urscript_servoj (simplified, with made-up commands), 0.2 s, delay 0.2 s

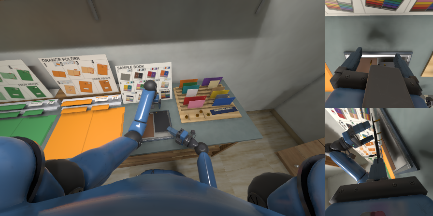R joints -3 -24 116 79 -53 -164, 407 -24 71, 56 81 -14, -20 -4 -98, 1. L joints -13 29 87 -2 -112 11, 596 105 63, 8 2 -100, -1 -100 -2, 94. Torso joints 655. Base. Camera 103 4 731, 58 3 -81, 6 -100 0
right: servoj([-0.0497, -0.4268, 2.0207, 1.3714, -0.9289, -2.8564])
right: rq_move(251)
left: servoj([-0.2259, 0.5083, 1.5151, -0.0375, -1.9463, 0.1993])
left: rq_move(0)
set_torso([0.655])
set_base([0.000, 0.000, 0.0000])

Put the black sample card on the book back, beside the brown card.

right: servoj([-0.0500, -0.4208, 1.9699, 1.4011, -0.9215, -2.9094])
right: rq_move(254)
set_base([0.000, 0.000, -0.0004])
